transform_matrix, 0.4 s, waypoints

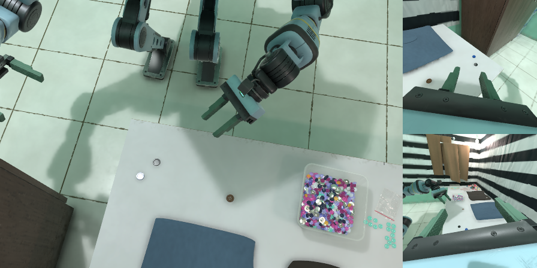R 564 -194 705, 24 97 -7, 94 -22 28, 110. L 481 196 529, 59 -64 -49, -76 -64 -9, 46. Camera 837 239 1376, -36 -7 -93, -19 98 -1
right matrix: -0.252 0.937 0.243 0.564 0.134 -0.216 0.967 -0.194 0.959 0.276 -0.071 0.705; gripper: 0.110
left matrix: 0.258 -0.763 0.592 0.481 -0.426 -0.640 -0.639 0.196 0.867 -0.088 -0.491 0.529; gripper: 0.046

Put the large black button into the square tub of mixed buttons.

right matrix: -0.252 0.937 0.243 0.564 0.133 -0.215 0.967 -0.194 0.959 0.276 -0.070 0.705
left matrix: 0.393 -0.761 0.515 0.530 -0.454 -0.648 -0.611 0.076 0.799 0.006 -0.601 0.432
